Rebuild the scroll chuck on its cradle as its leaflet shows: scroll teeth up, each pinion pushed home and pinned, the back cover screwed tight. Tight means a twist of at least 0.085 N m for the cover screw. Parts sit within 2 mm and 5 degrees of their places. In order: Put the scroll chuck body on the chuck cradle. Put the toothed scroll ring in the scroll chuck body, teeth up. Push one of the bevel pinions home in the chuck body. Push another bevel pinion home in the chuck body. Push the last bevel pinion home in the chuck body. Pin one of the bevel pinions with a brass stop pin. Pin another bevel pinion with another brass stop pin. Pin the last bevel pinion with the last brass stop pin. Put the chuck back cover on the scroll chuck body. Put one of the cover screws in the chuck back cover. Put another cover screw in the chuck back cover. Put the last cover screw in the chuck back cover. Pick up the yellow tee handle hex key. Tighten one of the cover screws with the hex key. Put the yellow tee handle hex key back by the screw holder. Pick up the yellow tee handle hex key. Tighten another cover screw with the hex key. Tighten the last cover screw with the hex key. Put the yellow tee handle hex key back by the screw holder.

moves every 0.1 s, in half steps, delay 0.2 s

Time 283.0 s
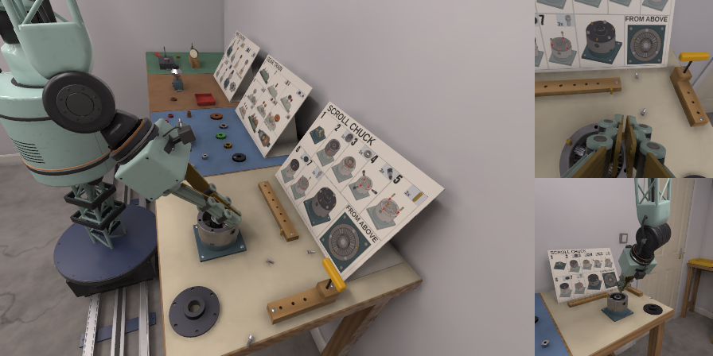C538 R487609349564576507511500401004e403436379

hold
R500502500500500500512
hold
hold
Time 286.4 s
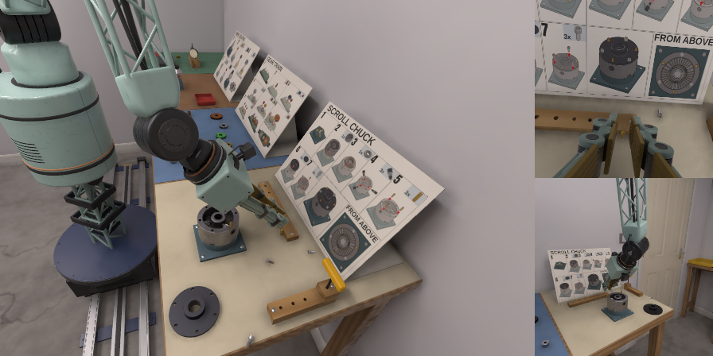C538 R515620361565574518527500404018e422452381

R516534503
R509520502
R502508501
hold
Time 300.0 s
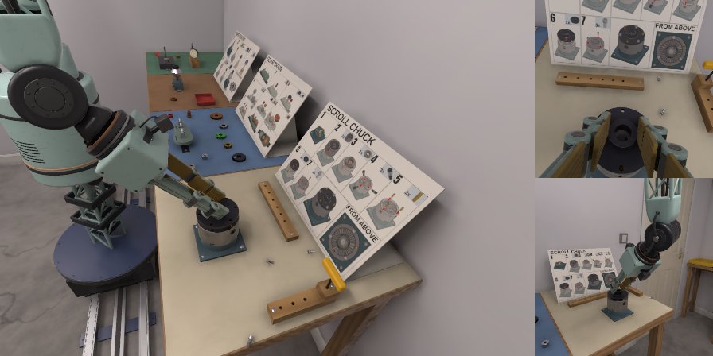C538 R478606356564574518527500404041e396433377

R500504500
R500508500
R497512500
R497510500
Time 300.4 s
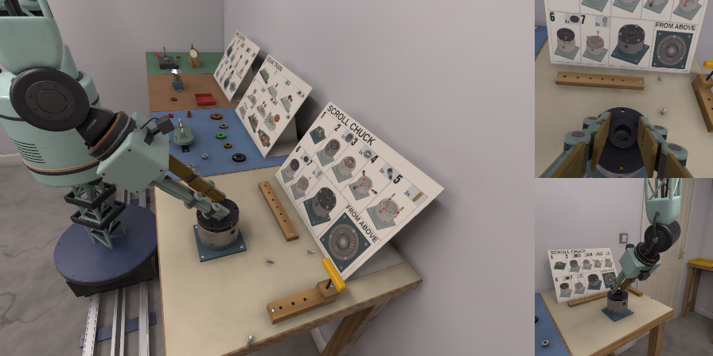C538 R478606356564574518527500404041e397434376

R498506499
hold
R500500500
hold
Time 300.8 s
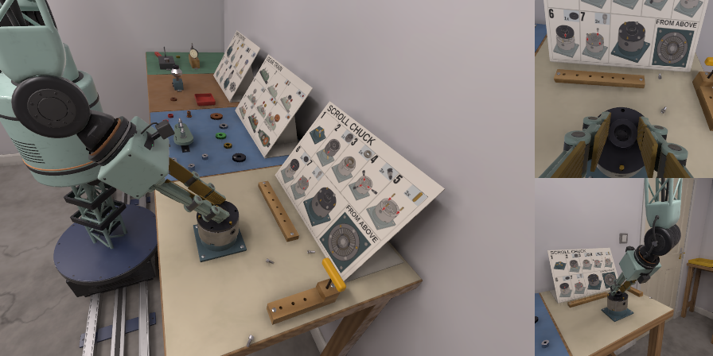C538 R478609356565574518527500404041e397436375

hold
hold
R499500502499500502510
R500500500499500502508
hold
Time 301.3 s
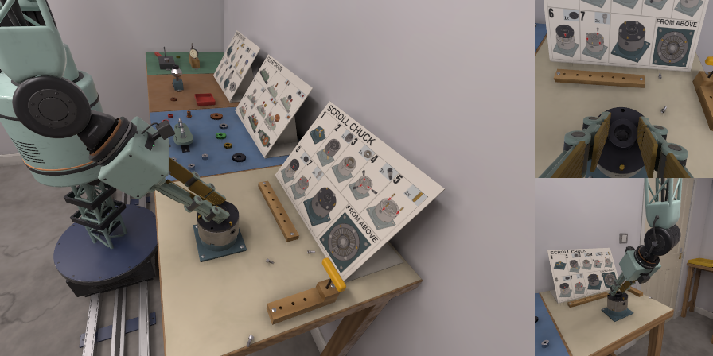C538 R478609356564574518527500404041e397436375

hold
hold
hold
hold
hold
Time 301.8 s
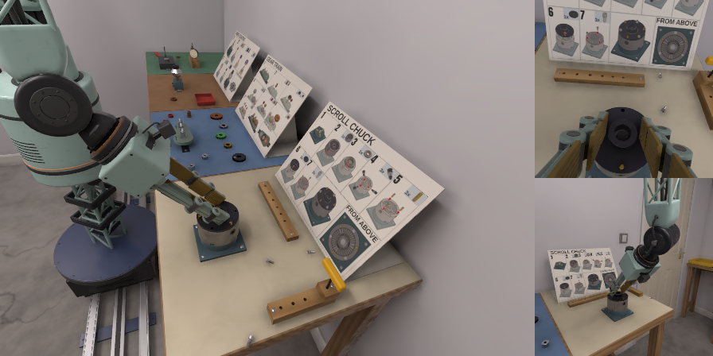C538 R478609356564575518527500404049e398435375

R499494502
R500486500
R500474500
R501470498
R504470488497496503500
R510474478495490506497
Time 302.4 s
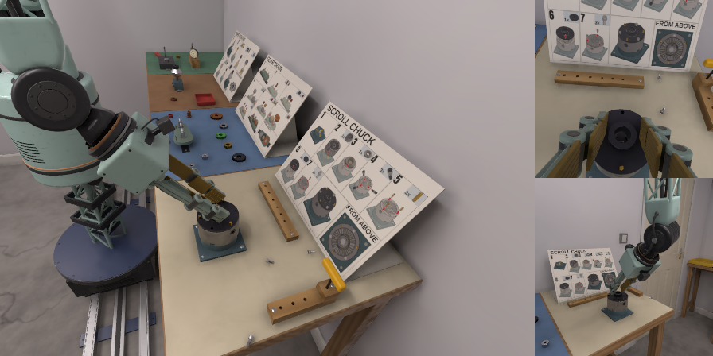C538 R478606356564575517527500404049e396433377

R520478462491484511500
R526486449487480516494
R532494438485476519500
R534500432484474520495
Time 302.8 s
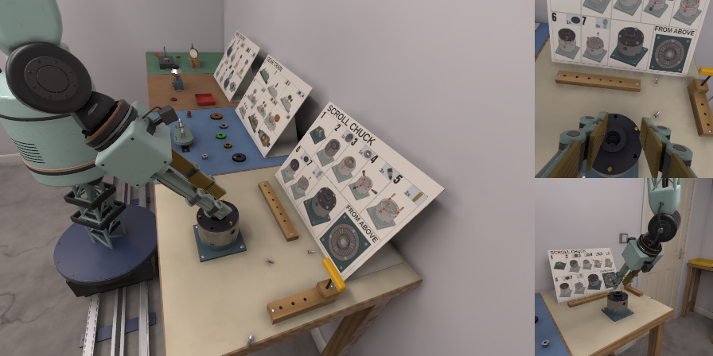C538 R480600352560578519533498406047e395430380

R535508431482474522500
R535514431481474521495
R537522432479474519500
R535524431479474519496
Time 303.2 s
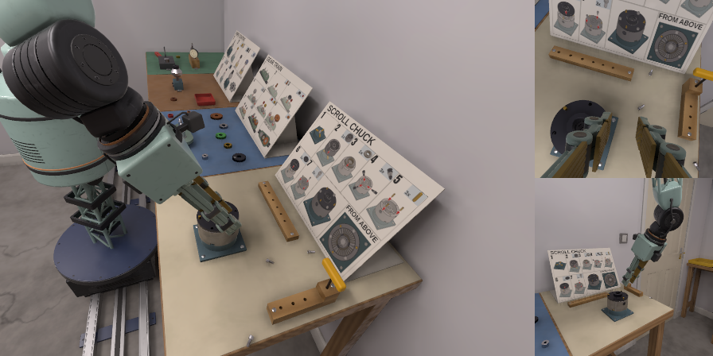C538 R486600338544587521550495414038e401435379

R535526431478474521500
R537528432478474521496
R537532435479474519500
R537540435479474519500
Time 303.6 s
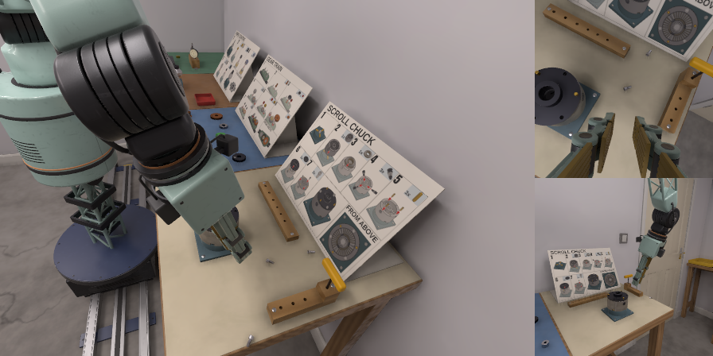C538 R493604324527595517567494426029e411446375

R536552436479474519500
R535558441479474517500
R527556450482478513500
R522550463484484510500
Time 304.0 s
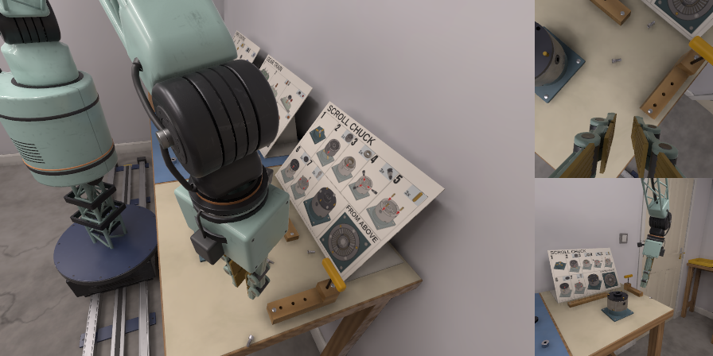C538 R500612310510599510581497442025e422462372

R513536477489490507500
R506524489492496504500
R503512497
hold
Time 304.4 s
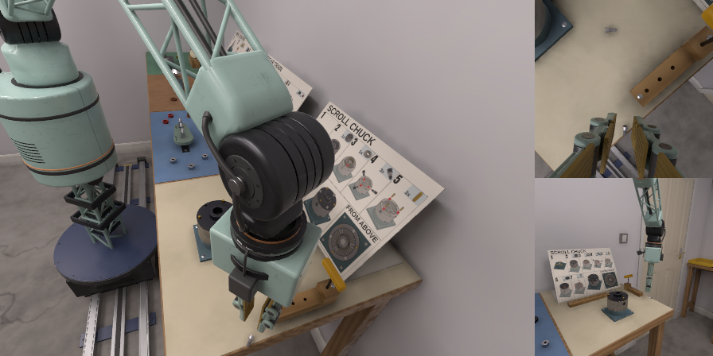C538 R504621301500600502588501452025e430476370

hold
hold
R499512502500494500500
R499526502500490500500
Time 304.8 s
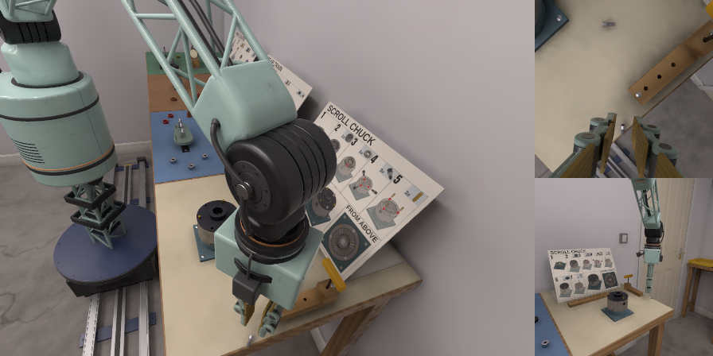C538 R504623301500600500588500453025e431477370

R500542500500488500500
R498544499500488500500
R498536499
R500522500500496497500
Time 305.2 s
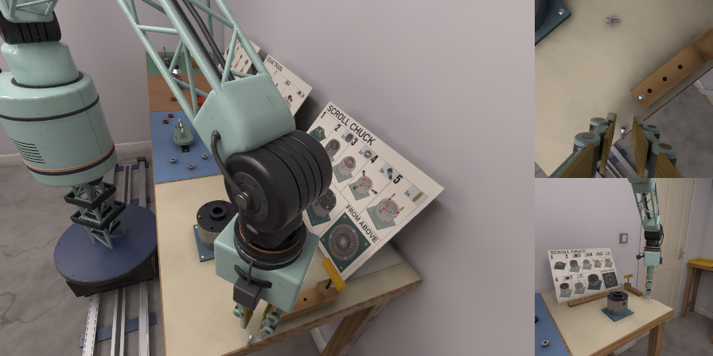C538 R504627301500600500591500458025e432480370

R500508500
hold
hold
hold
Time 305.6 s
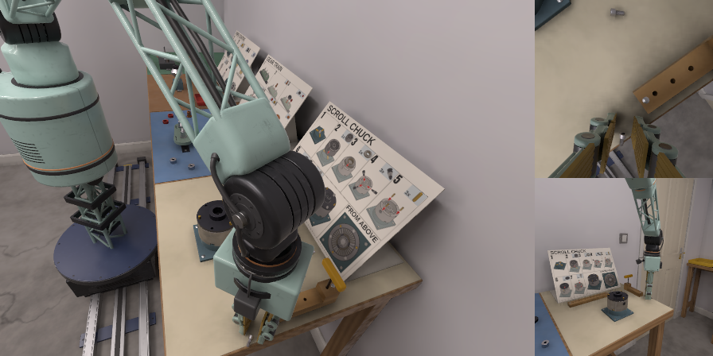C538 R504633301500600500592500462025e433483369

R500500500500500500475
hold
hold
hold
hold
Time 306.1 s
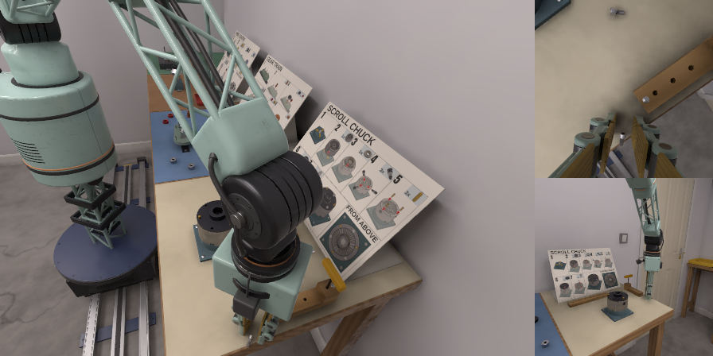C538 R504633301501600500592499461022e432482368

hold
hold
hold
R500492500
R497484503500502500500
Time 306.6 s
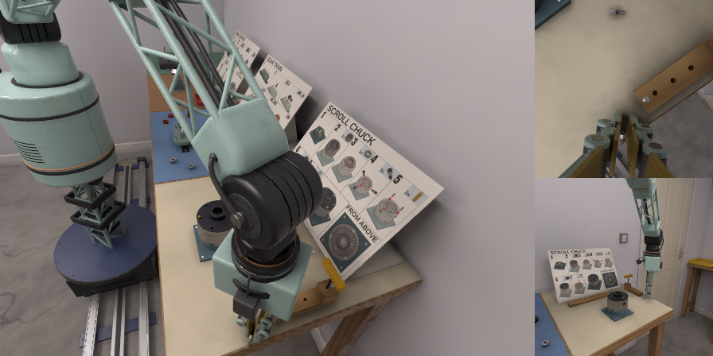C538 R504633301501600500592499461008e432482368

R494466511503504497500
R488450521506506492500
R478430534514510486500
R469418545519516479500
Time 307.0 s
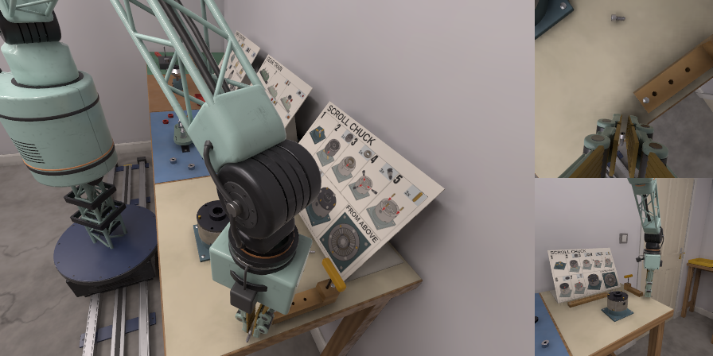C538 R503629302502600500591498460008e431479369

R463416552524518476500
R462422554527518473500
R463438552530518473500
R467454548530518473500
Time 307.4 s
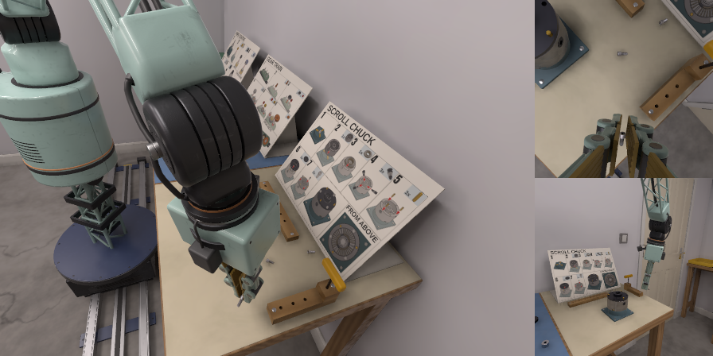C538 R497612312518598509585489449008e420460372

R469468545528518471500
R471478543528518471500
R470482540527520470500
R472484539528520471500
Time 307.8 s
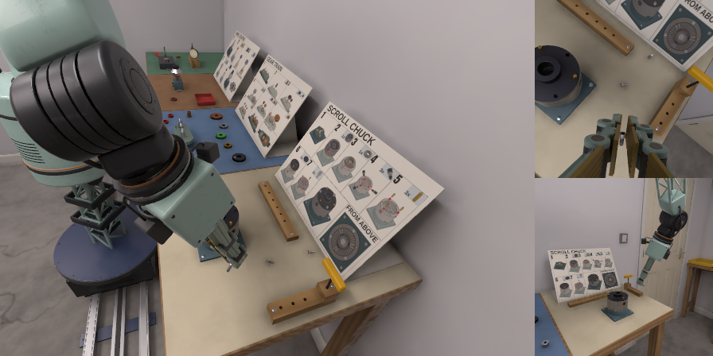C538 R491604322538590520575483436008e407446371

R473484540527518470500
R472484542527518470500
R472484542525518472500
R472484542525518472500
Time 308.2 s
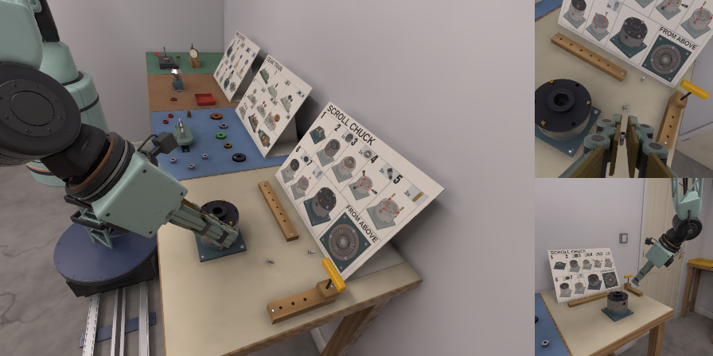C538 R485600331558577526561480423008e396442368

R473486543525518469500
R473488543525518469500
R472492544525518469500
R472496547525518469500
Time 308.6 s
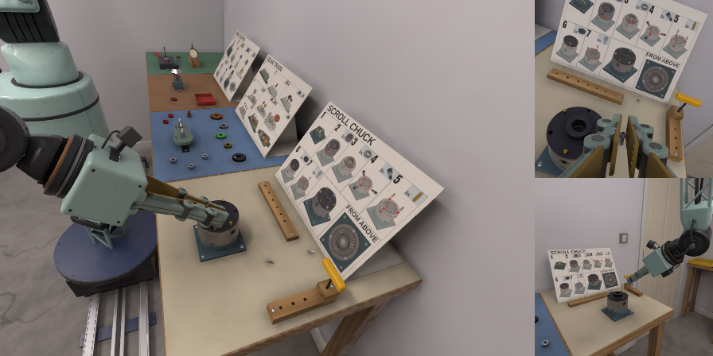C538 R479597340576560527545483412008e389441364

R470508553525518469500
R467518558525518469500
R467530561524518470500
R468536556521516471500
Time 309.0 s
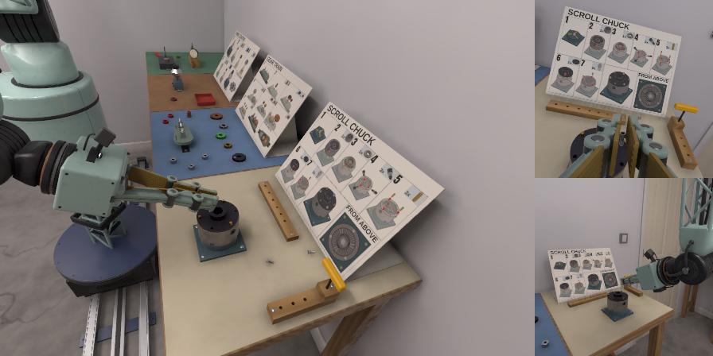C538 R473597350589540522529489405008e385447356

R474538546517512475500
R481534533512508482500
R489526520509502489500
R497518507
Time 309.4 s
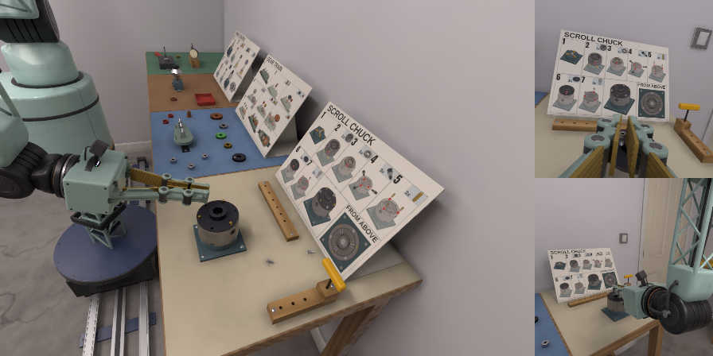C538 R467604361597522515516498401008e388465345

R500510503
R500502500500500500500
R500500500
R500500500
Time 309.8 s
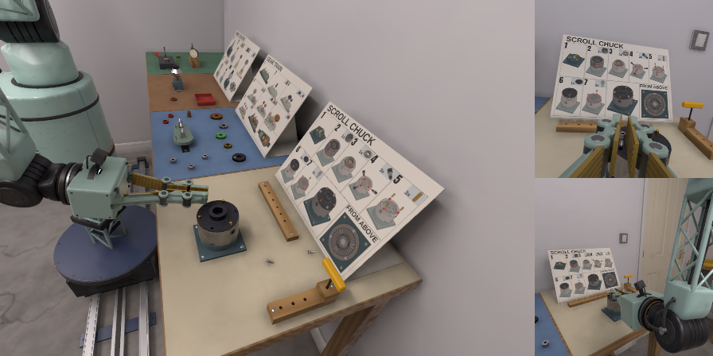C538 R467607363597518515515500401008e389474341

hold
R500502500
R500506500
R500510500
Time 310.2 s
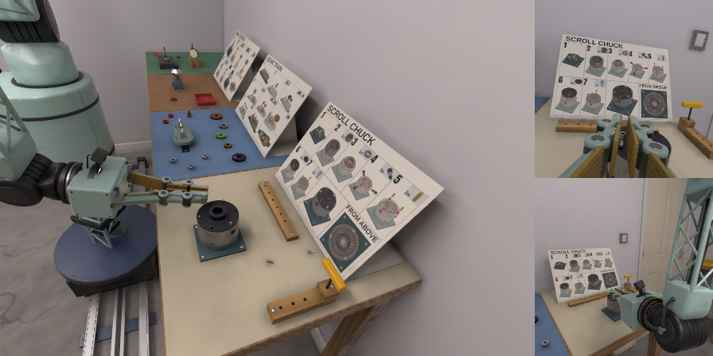C538 R467607363597518515515500401008e389474341

R500512500
hold
hold
hold
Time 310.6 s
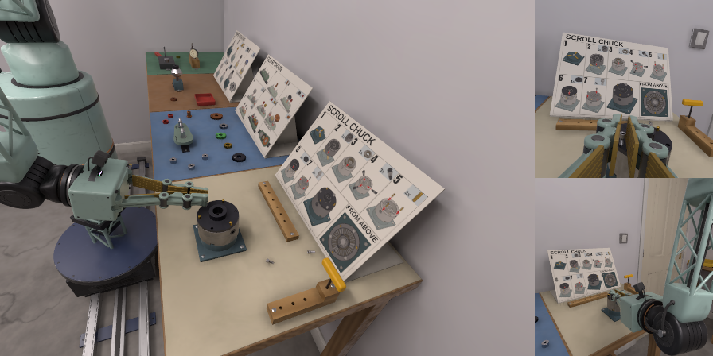C538 R467609363597518515515500401008e390476340

R500504500
R500508500
R500508500
R500508500
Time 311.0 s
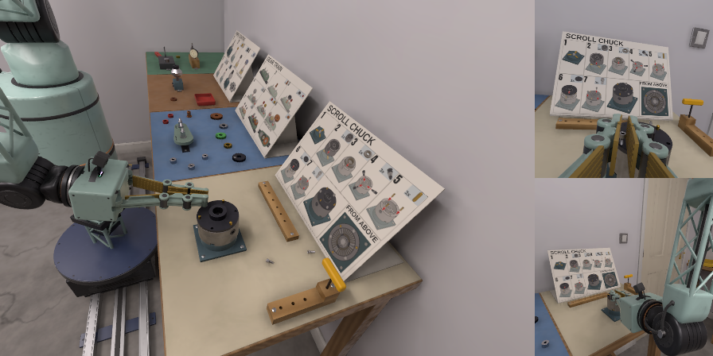C538 R467609363597518515515500401008e390476340

hold
hold
hold
R500500500500500500510
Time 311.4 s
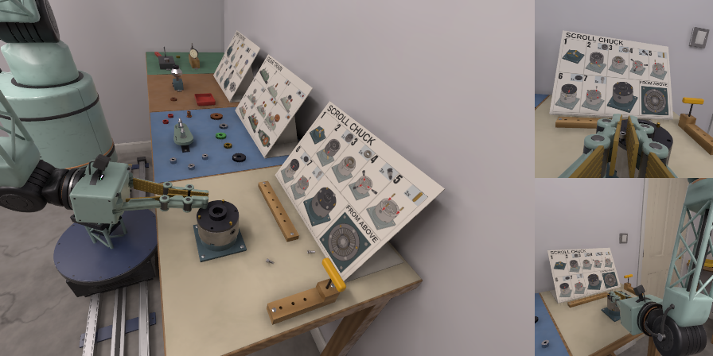C538 R467611363597517515515500401008e390479339

hold
hold
R500500500
hold
